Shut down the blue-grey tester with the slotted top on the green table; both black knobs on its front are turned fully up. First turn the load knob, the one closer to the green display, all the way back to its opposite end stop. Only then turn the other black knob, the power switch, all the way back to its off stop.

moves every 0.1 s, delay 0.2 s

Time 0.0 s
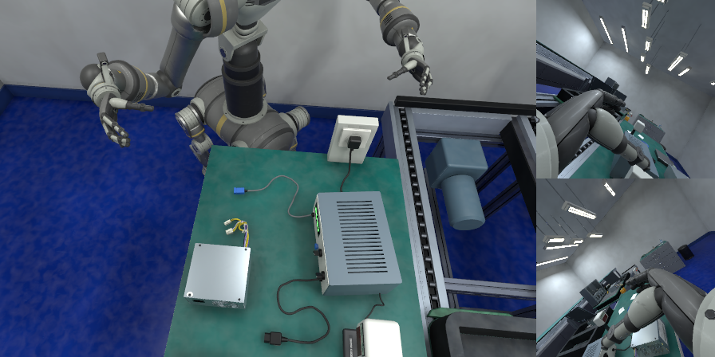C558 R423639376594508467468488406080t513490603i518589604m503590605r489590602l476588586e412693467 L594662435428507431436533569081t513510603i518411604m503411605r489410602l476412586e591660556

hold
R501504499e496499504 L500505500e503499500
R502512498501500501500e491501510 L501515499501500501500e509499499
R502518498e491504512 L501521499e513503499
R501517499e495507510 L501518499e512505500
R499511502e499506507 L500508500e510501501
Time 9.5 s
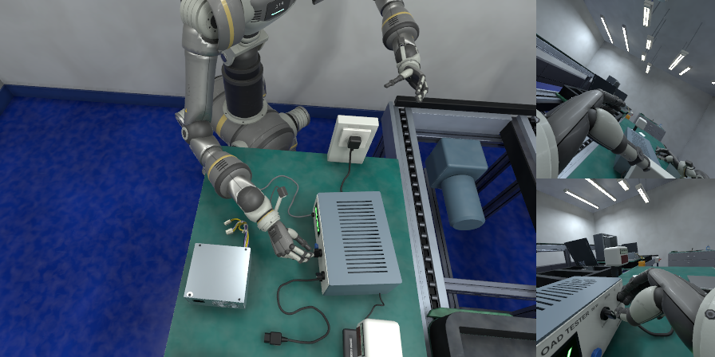C558 R522708326581556482502468405015t513526604i520555605m506552604r492535549l482534544e441700420 L594670435428507431436532570081t513510603i518411604m503411605r489410602l476412586e597660556

R498496484517499494500i500501500
R498497484517499494500r500500502l500500501
R499500486517500495500l500500501
R500501486517500495500
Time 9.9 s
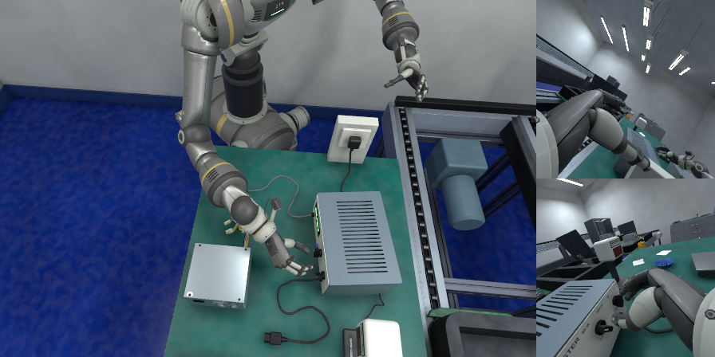C558 R521706320586551499502493400030t513518604i520561605m506561605r492534552l482534548e441695411 L594670435428507431436532569081t513510603i518411604m503411605r489410602l476412586e597660556

R501503487517501494500r500500502l500500501
R501504488516501495500
R501505490517501497500l501499501
R502505491518500499500
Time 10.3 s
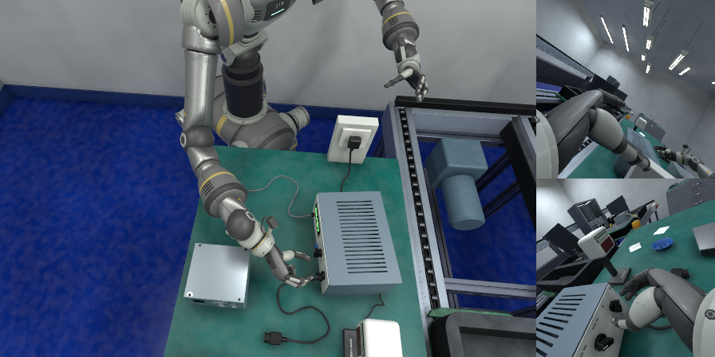C558 R521707314590542510502519402030t513518604i520561605m506561605r492534555l481533549e444689404 L594670435428507431436532570081t513510603i518411604m503411605r489410602l476412586e597660556

R502506494518500500500
R503506496516500501500
R502504498510500501500
hold
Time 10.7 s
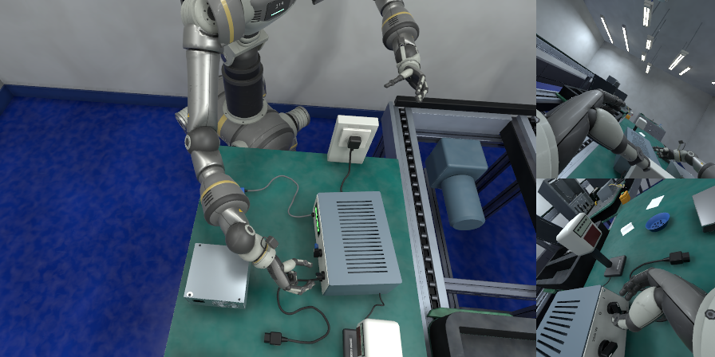C558 R522709311591536521503545411030t513518604i520561605m506561605r492534555l482533550e450684397 L594670435428507430436532569081t513510603i518411604m503411605r489410602l476412586e597660556

hold
hold
R505504501t500503500i500496500m500496500
R510507502t500504500i500495500m500495500
R510507503500500501500t500504500i500494500m500495500
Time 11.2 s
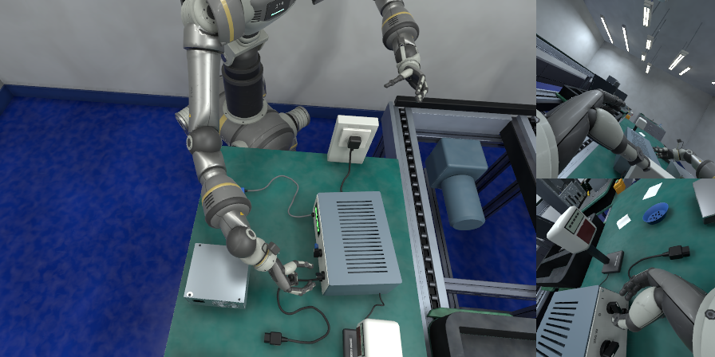C558 R522710311591535523502550413030t513518604i520561605m506561605r492534556l482533550e452682395 L594670435428507431436532570081t513510603i518411604m503411605r489410602l476412586e597660556

R508504502499500501500t500504500i500494500m500494500
R504501501497500500500t500503500i500494500m500494500
R502500501495500500500t500503500i500494500m500494500
R500500501492500500500t500503501i500494500m500494500e500508507
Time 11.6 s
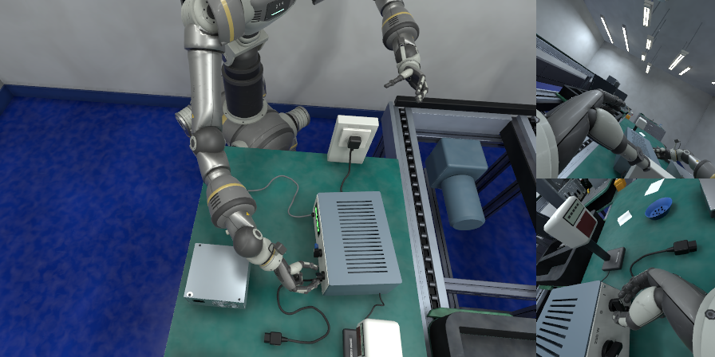C558 R526712312591536522502550413020t513522604i520555606m506555605r492534556l482533550e454682395 L594670435428507431436532570081t513510603i518411604m503411605r489410602l476412586e597660556

R500500501489500499500t500504500i500499499m500494499
R501499501486500499500t500504500m499500499
R500499502484500500500t500506500
R500498502483499502500
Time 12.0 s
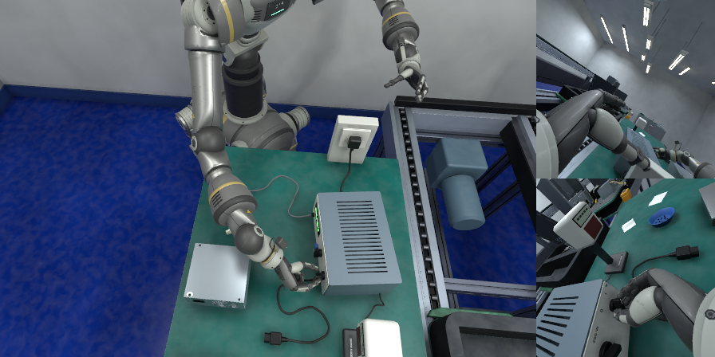C558 R526713312591538518502539408012t513526605i520551606m506549606r492534556l482533550e454685398 L594670435428507431436532570081t513510603i518411604m503411605r489410602l476412586e597660556

R500498501483499504500t500505500i500499500
R501499501483499505500t500506500i500499500
R501499502483499506500t500506500
R500499502483500506500t500505498i499495499m500498500
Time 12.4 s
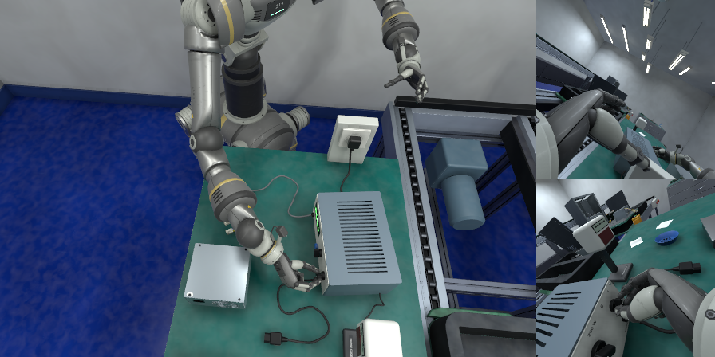C558 R526713312589544509502515401008t513531605i520553606m505550605r492534556l482533550e451689402 L594670435428507431436532570081t513510603i518411604m503411605r489410602l476412586e597659556

R500500501483500505500t501509496i499492498m500496499r500500498l500500498
R501500501483501505500t500506497i499493498m500497499
R501500502484501506500t500508497i499493498r500500497l501500498e492503504
R500500502484502505500t499509497m500498499l501500498e490501502
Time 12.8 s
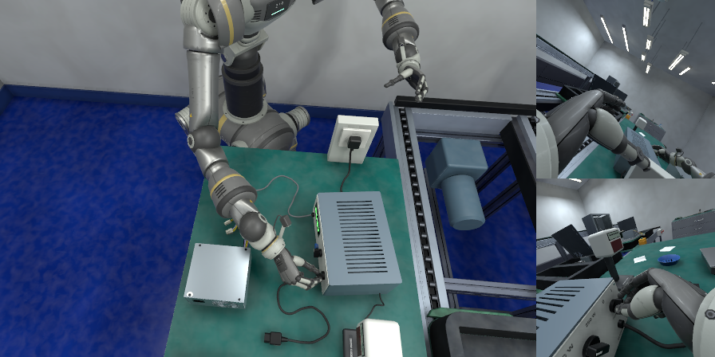C558 R526712312585553496503489401006t513533605i520554606m505549605r492534555l482533549e449691405 L594669435428507431436532570081t513510603i518411604m503411605r489410602l476412586e597659556

R500501502483502505500t499510496r500500498
R501501502483502505500t499511496i498493498m500497499r500500498l500500498
R501501501483502505500t499512495m500497498r500500498l500500498
R501501501483503505500t499513495i498492497m500496498r500500498
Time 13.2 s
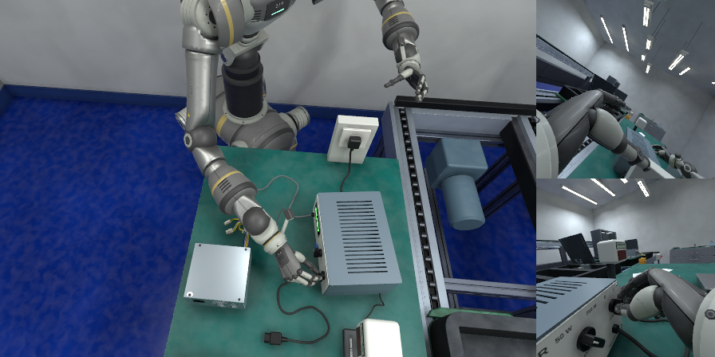C558 R526712312580557480502464407005t514533605i521553606m505548605r492533552l483533547e446692407 L594669436428507431436532569081t513510603i518411604m503411605r489410602l476412586e597659556

R501501501484504505500t498509497i499494498m500498499r500500498l500501498
R501502501484504504500t497506498i500496499m500501500r500501499l500501499
R501502500484504504500l500501500
R500502499490502503500r500502500
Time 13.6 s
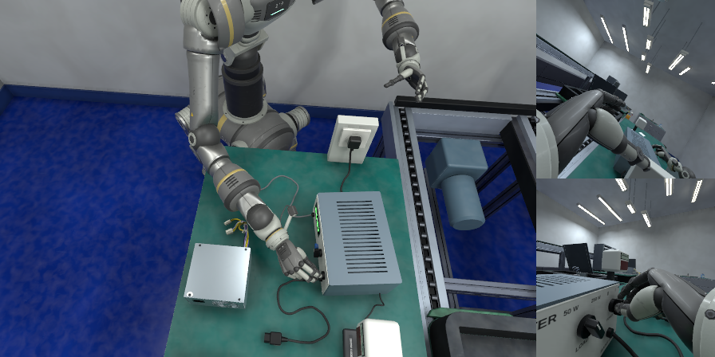C558 R526712313574556462502442419003t515534604i520552605m505547604r492533550l482533545e449696411 L594670436428507431436532570081t513510603i518411604m503411605r489410602l476412586e597660556

hold
R500501498
Rt496506498r499500501l500500501
R500501498501501500500t497505498i499497499r500500501
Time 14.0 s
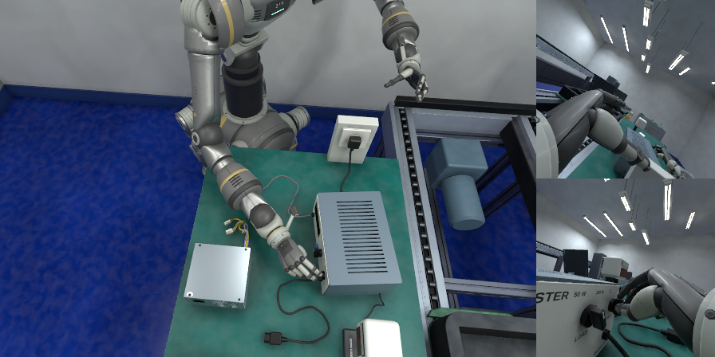C558 R526712313571552452503430429004t515533604i521552605m505548604r492535550l482534545e450697413 L594669436428507431436532569081t513510603i518411604m503411605r489410602l476412586e597660556

R499500498505501500500t499502499i500499499
R498499498508500500500t501500500i500501500r500500499l500500499
R496497500510500500500t501499500m500501500r500500499l500500499
R494494502512500500500t500499500i500502500m500502500
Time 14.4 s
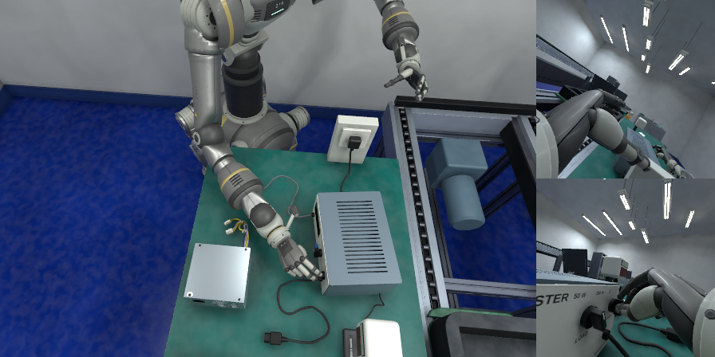C558 R526712313570553453502432427004t514533604i520552605m505548604r492535550l482534546e451698414 L594670436428507431436532570081t513510603i518411604m503411605r489410602l476412586e597660556

R492488504512500500500t500498500m500502500
R490482504511500500500t499492500i500505500m500506501r500499502l500500501
R488475503512500501500t498489500i500507500m500510501r500499504l500500503
R486469502513500501500t498487500i499510500m500513501
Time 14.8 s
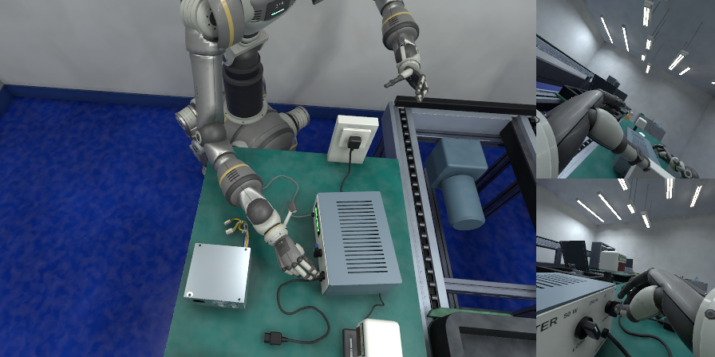C558 R524709314570560462502445417007t515532604i521554605m505550604r492535550l482534545e452700417 L594669435428507431436532570081t513510603i518411604m503411605r489410602l476412586e597660556

R485463499514500501500t499487500i499511500m500513501r500500504
R484460495514500500500t499488500i500511500m500512500l501499503e489486477
R483461493513500500500t500488500i500511500m501512500e482481472
R483466493511500501500t500488500i500511500m501512500l500500501
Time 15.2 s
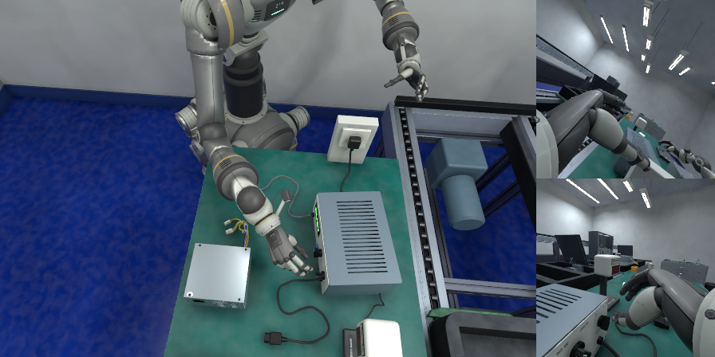C558 R518696316570567475502462407032t513519605i520564605m505563605r492534554l482534548e452698415 L594669435428507431436532569081t513510603i518411604m503411605r489410602l476412586e597660556

R485473493508500501500t500491500i500508500l500500501
R489480494506500500500t500494500i500504500m500504500
R494490497i499500500m499500500
R498497499i500499500m500499500
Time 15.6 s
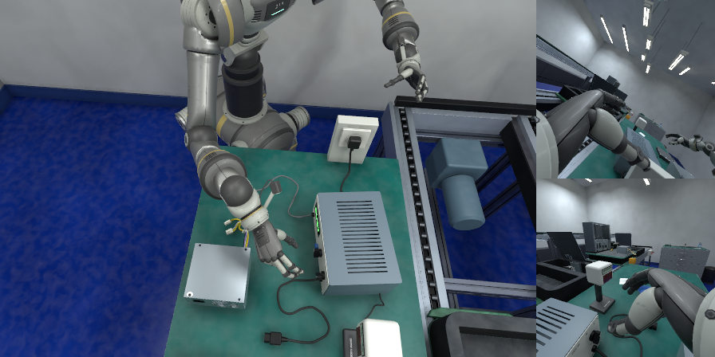C558 R511681313570570486502478402059t513505605i520577605m506577605r492534555l482533549e446691405 L594669435428507431436532569081t513510603i518411604m503411605r489410602l476412586e597660556

Rm500499500
hold
R501501500501500500500t500501500i500498500m500498500
R503504500504500498500t500505500i500495500m500495500
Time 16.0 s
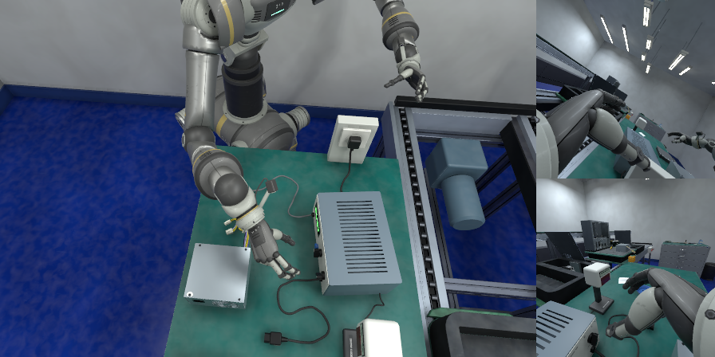C558 R509678312570571488502481402062t513502605i520577605m505577605r492534555l482533550e445689403 L594670435428507431436532570081t513510603i518411604m503411605r489410602l476412586e597660556

R505509499507500496500t500508500i500492500m500492500
R507514498511501494500t500511500i500490500m500490500
R508517498514501493500t500511500i500489500m500489500e514500498
R509519498515501493500t500509500i500495500m500495500e515499498
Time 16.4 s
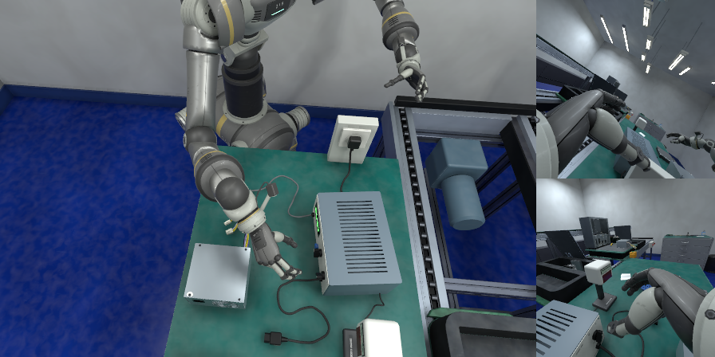C558 R511681312573568493501488401051t513507605i520571605m505571605r492534555l482533550e447689402 L594669435428507431436532569081t513510603i518411604m503411605r489410602l476412586e597660556

R509521498515501493500t500503500i500495500m500495500e513498498
R509522498515501493500t500503500i500497500e512498498
R509524498515501492500t500502499m500497499e512498497
R509526498515501492500t500501500i500499500m500499500e512498497
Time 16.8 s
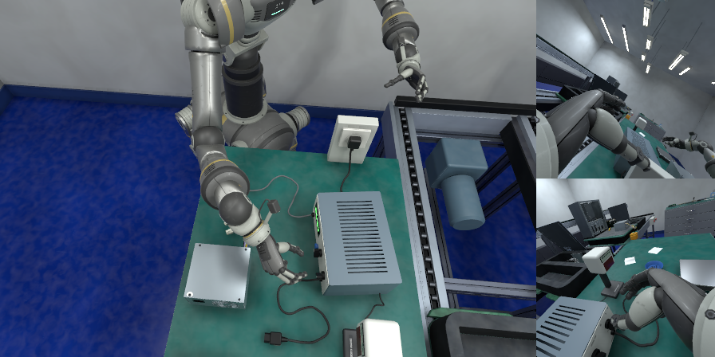C558 R515689311580560507500511401033t513516605i520563605m505562605r492534555l482533550e452688402 L594669435428507431436532570081t513510603i518411604m503411605r489410602l476412586e597659556

R509526498515501493500t500501500e512496496
R509528498515501493500e512495496
R509529499515502493500e512494495
R507526499513501494500e510494495
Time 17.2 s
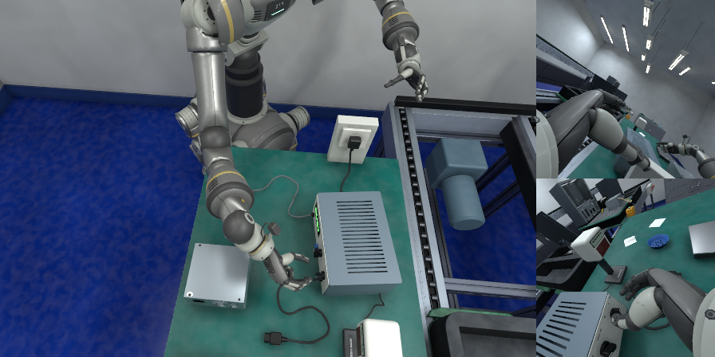C558 R519700311587547518501534406030t513518605i520561605m505561605r492534555l482533550e458687400 L594669435428507431436532569081t513510603i518411604m503411605r489410602l476412586e597660556

R505519499509501496500
R503511500505501498500
R501503500
hold
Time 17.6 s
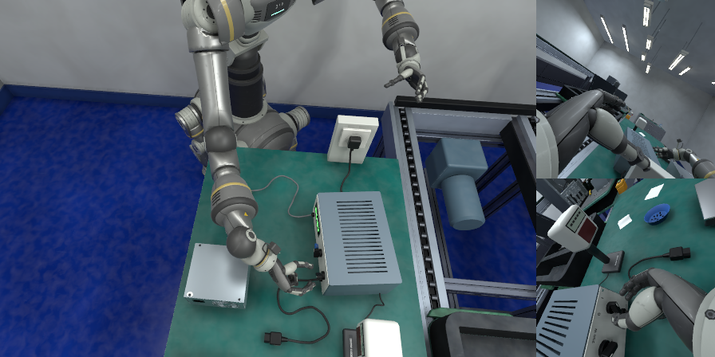C558 R522710311590536524503550413030t513518605i520561605m505561605r492534555l482533550e462685398 L594670435428507431436532570081t513510603i518411604m503411605r489410602l476412586e597660556

hold
R505504501t500502500i500498500m500498500
R510508502t500505500i500495500m500495500
R511507502m500495500
R508504501499500500500t500505500i500495500m500495500
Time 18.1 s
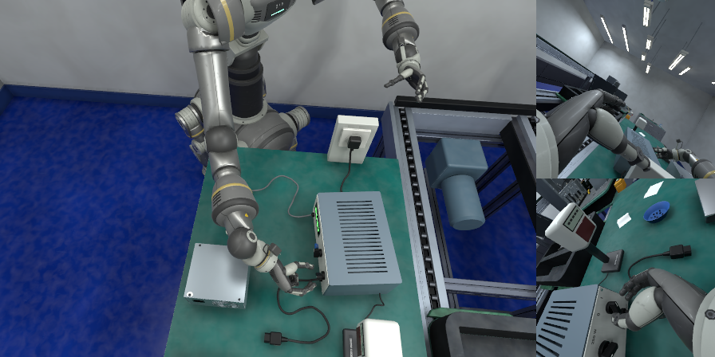C558 R523711311591535524503550413029t513518605i520560605m505561605r492534555l482533550e463684398 L594669435428507431436532570081t513510603i518411604m503411605r489410602l476412586e597660556

R504502501497500500500t500504500i500495500m500495500
R502501501495500500500t500504500i500495500m500495500
R501500501492500499500t500504500i500495500m500495500
R500500501490500499500t500505500i500495500m500494500
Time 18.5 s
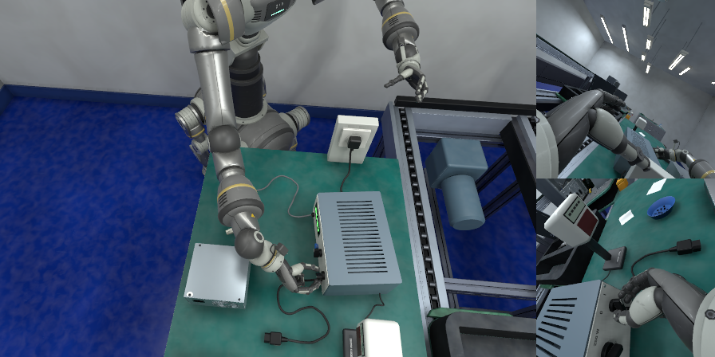C558 R527713312590536523503548412017t513524605i520554605m505554605r492534555l482533550e465685398 L594669435428507431436532570081t513510603i518411604m503411605r489410602l476412586e597660556

R499500501487500499500t500505500i500495500m500494500
R500499500484500500500t500505500i500497500m500494500
R500499501483499502500t500502500i500499500m500494500e500509511
R501499501483499504500t500508497i499494498m500497498
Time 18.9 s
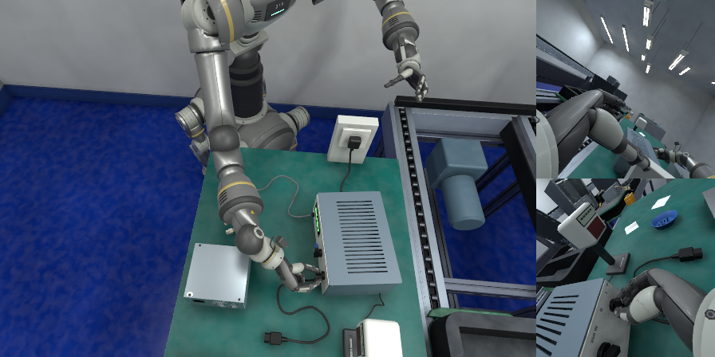C558 R527714312591538517504534406007t513529605i520550606m505548606r492534555l482533550e464688402 L594670435428507431436532570081t513510603i518411604m503411605r489410602l476412586e597660556

R501499501483499506500t501519492i498488495m499493495r500500498l500500498
R501499501483500506500t503530484i496482492m499488491
R500499501484500505500t503531484i496482492m499487492r500500497l501500498e488506506
R500499501484500506500l501500498e483504503
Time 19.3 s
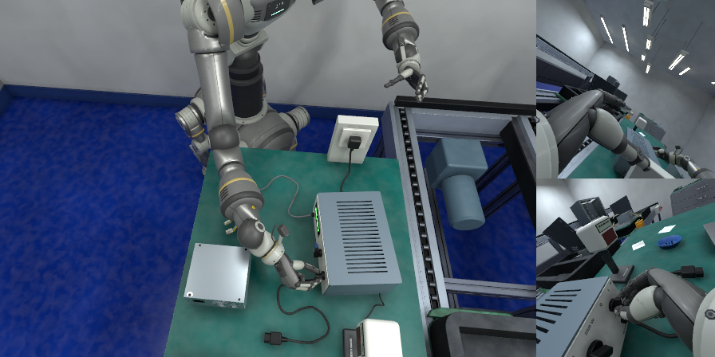C558 R527713312588547508504509400004t514530605i520549606m505545605r492534555l482533550e463692406 L594669435428507431436532570081t513510603i518411604m503411605r489410602l476412586e597660556

R499500500484501506500i501480491r500500498e483503503
R500500500483501506500t501528485r500500498l500500498e485503503
R500500500483502506500t500528485r500500498l500500498e486502502
R502498501484502505500t498529484m501492495r500500498e487501502
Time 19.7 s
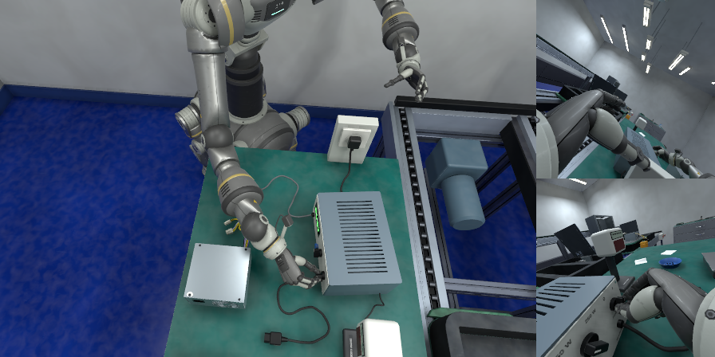C558 R527713312583555494504484401001t515532604i515549606m503543604r492534552l483533547e457694409 L594669435428507431436532570081t513510603i518411604m503411605r489410602l476412586e597660556

R502499502484502505500i497484493r500500498l500500498
R503499502484502505500e492500501
R502499501484503505500i498483493r499501498l500501498
R501499501483503505500t498529484i501482492
